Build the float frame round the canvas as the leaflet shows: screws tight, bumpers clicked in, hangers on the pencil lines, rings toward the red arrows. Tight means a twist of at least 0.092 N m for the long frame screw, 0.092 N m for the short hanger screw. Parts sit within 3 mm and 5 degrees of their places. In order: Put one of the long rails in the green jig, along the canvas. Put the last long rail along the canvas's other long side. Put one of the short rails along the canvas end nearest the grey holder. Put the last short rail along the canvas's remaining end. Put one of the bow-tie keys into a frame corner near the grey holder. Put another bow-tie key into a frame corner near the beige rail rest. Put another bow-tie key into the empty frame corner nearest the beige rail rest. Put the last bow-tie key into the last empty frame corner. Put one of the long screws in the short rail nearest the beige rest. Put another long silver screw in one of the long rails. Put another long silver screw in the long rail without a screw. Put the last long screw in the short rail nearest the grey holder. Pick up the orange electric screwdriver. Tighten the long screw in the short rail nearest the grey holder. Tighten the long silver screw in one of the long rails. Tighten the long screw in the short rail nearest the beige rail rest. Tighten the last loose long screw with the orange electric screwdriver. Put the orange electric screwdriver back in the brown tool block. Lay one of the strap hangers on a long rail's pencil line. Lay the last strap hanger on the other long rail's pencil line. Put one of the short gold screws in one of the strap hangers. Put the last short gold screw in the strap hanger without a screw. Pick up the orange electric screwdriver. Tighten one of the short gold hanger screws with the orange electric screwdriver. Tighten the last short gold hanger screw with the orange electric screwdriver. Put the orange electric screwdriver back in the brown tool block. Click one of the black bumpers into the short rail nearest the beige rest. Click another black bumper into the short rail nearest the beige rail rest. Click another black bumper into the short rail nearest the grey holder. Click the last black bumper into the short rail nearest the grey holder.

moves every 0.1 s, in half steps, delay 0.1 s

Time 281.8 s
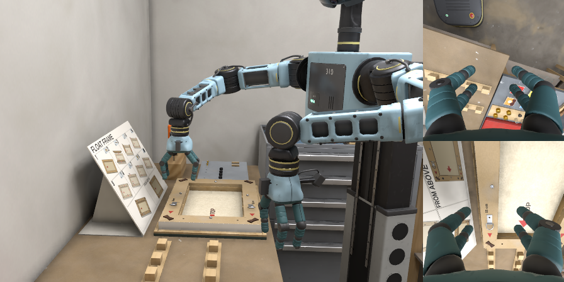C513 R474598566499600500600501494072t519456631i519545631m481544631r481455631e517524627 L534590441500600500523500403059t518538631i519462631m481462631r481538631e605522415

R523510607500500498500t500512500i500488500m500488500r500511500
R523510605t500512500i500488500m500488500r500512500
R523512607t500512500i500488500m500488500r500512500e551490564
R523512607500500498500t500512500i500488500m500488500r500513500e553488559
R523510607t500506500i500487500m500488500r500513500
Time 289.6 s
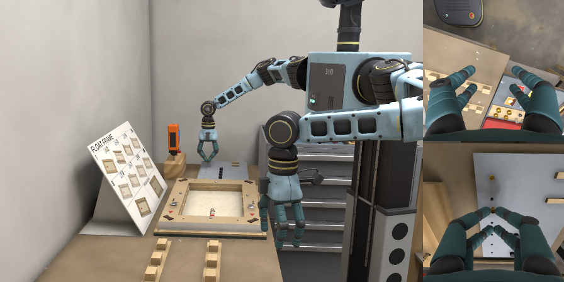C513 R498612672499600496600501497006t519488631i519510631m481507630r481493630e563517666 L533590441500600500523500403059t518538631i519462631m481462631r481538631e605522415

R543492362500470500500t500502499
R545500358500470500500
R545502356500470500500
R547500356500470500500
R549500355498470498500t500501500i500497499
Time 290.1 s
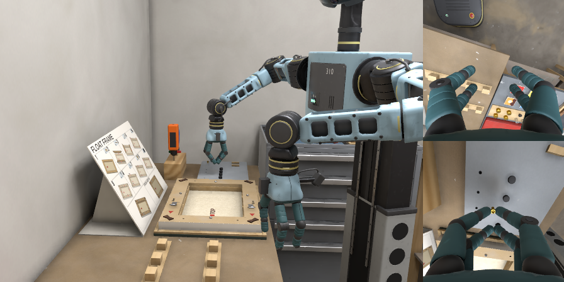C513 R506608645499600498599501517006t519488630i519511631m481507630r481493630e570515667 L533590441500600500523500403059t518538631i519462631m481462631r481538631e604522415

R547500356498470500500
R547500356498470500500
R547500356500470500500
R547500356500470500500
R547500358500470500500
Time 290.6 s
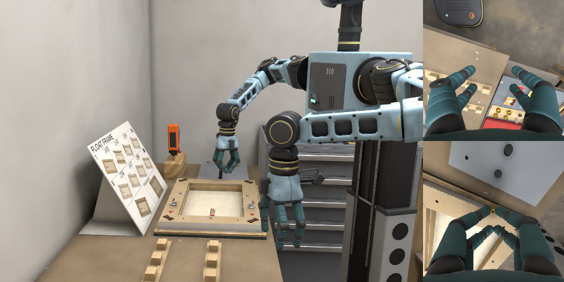C513 R516609610499600499591501540006t519488631i519510631m481507630r481493630e557519664 L533590441500600500523500403059t518538631i519462631m481462631r481538631e604522415

R547500360500470500500e395538447
R547500360500470500500e387538431
R545500360500468500500
R545500360500470500500
R547500360500470498500
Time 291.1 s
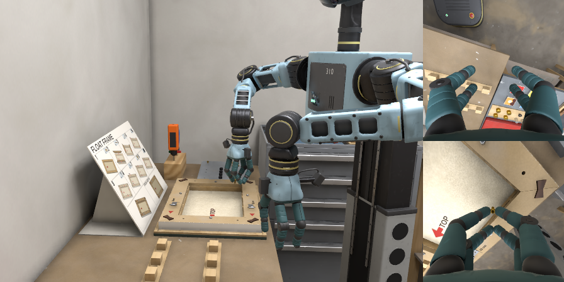C513 R525609583499600500581501558006t519488631i519510631m481507630r481493630e538526653 L533590441500600500523500403059t518538631i519462631m481462631r481538631e604522415

R547500360500470500500e407544368
R545502364500470500500e423542360
R542506374498472500500e443536365
R532512408498480500500
R521516447
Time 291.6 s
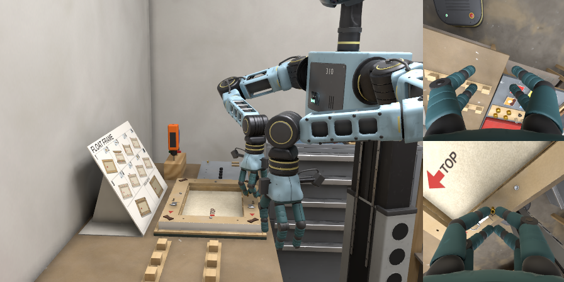C513 R534609552500600501566500575006t519488631i519510631m481507630r481493630e519536625 L533590441500600500523500403059t518538631i519462631m481462631r481538631e605522415

R509514482498496500500
R504508498
hold
hold
hold
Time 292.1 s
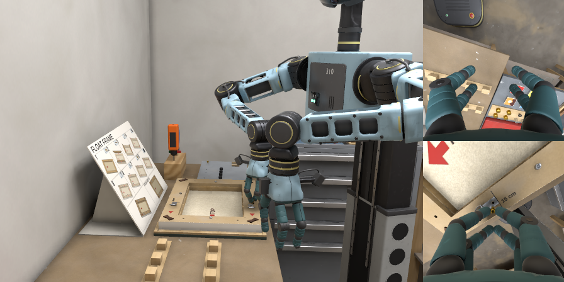C513 R536612545500600500563500578006t519488631i519510631m481507630r481493630e517539617 L534590441500600500523500403059t518538631i519462631m481462631r481538631e605522415

hold
hold
R500500504
R500500506
hold
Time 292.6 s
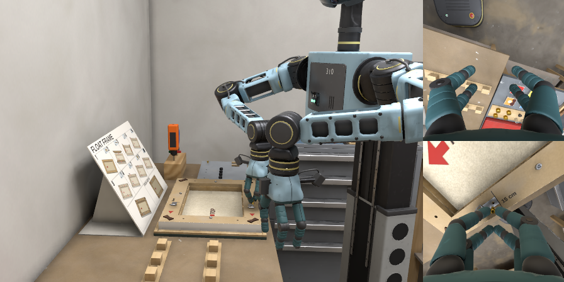C513 R536612545500600500563500578006t519488631i519510631m481507630r481493630e517539617 L534590441500600500523500403059t518538631i519462631m481462631r481538631e605522415

hold
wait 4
R498502504
R494502508
R494504508
R496504506
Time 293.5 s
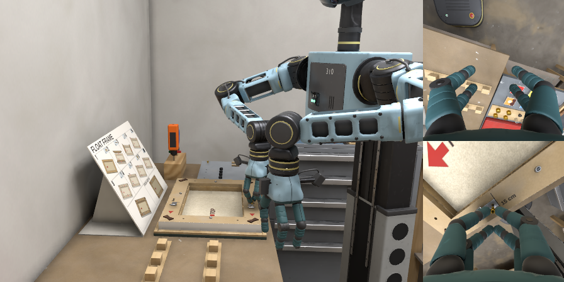C513 R535612546500600500563500578006t519488631i519510631m481507630r481493630e517539618 L534590441500600500523500403059t518538631i519462631m481462631r481538631e605522415

hold
hold
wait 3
R502502502
R500504502
hold
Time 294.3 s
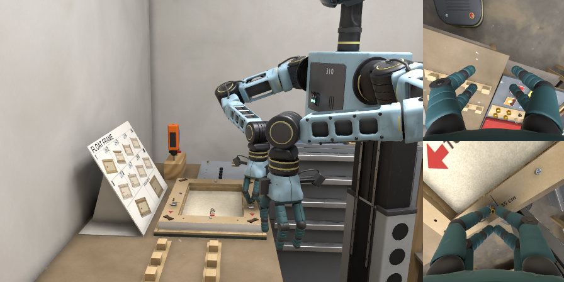C513 R535613547500600500563500578006t519488631i519510631m481507630r481493630e517539619 L534590441500600500523500403059t518538631i519462631m481462631r481538631e605522415

hold
R502500502
hold
hold
R502500502
R502502502
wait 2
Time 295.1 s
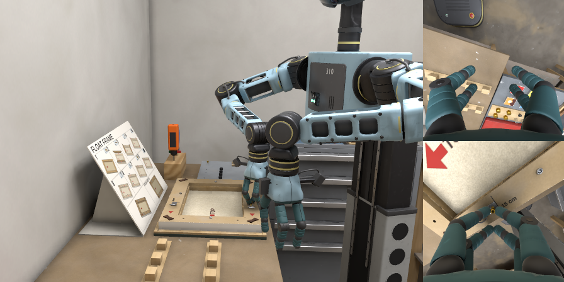C513 R535614547500600500563500578006t519488631i519510631m481507630r481493630e517539618 L534590441500600500523500403059t518538631i519462631m481462631r481538631e605522415

hold
hold
hold
R500496502
R500492502
hold
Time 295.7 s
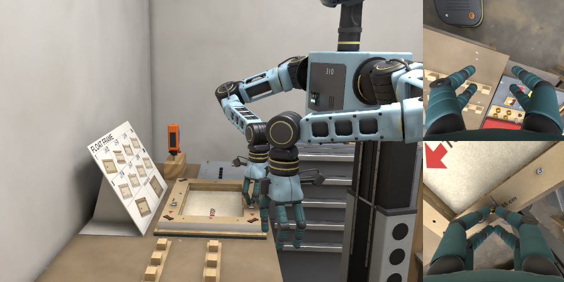C513 R535614547500600500563500578006t519488631i519510631m481507630r481493630e517539618 L534590441500600500523500403059t518538631i519462631m481462631r481538631e605522415

hold
hold
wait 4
R502502502
R502504504
hold
